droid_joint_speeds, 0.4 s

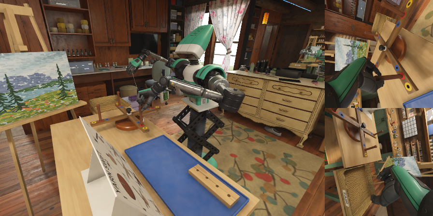R joints 87 103 -54 124 97 -64 -31, 439 -391 279, 37 -34 -87, 69 72 1, 53, tips 15 13 124, 21 80 126, 4 81 125, -12 81 122, -27 83 109. L joints 79 74 -62 122 82 -54 -37, 515 206 182, 53 15 -84, -27 96 1, 3, tips 15 -34 124, 16 -60 125, 7 -45 63, -10 -42 56, -22 -42 51. Torso joints 231. Base. Camera 707 1015 536, -34 -86 -39, -93 37 1

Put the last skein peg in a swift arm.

[0.00, 0.00, 0.00, 0.00, 0.00, 0.00, 0.00, 0.45, 0.000, 0.000, 0.000, 0.000, 0.000, 0.000, 0.000, 0.000, 0.000, 0.000, 0.000, 0.000, 0.000, 0.000, 0.000, -0.02, 0.01, -0.01, 0.01, -0.02, 0.02, 0.00, 1.00, 0.000, 0.000, 0.000, 0.000, 0.000, 0.000, 0.000, 0.000, 0.000, 0.000, 0.000, 0.000, 0.000, 0.000, 0.000, 0.000, 0.000, 0.000, 0.000]
